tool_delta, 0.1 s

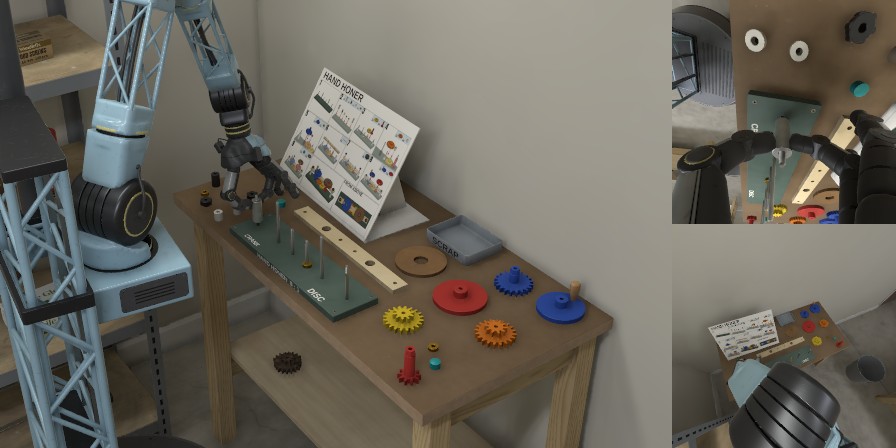R -198 1248 2094, 18 97 -17, 74 -2 68, 15, tips 0 -22 158, 30 95 176, 0 16 160, -30 98 176. Base. Camera 1321, 0 53 85, 100 0 0

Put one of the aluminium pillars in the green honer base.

R503501513500500500485t500507496i500500500m500490495r500500500 B500500500
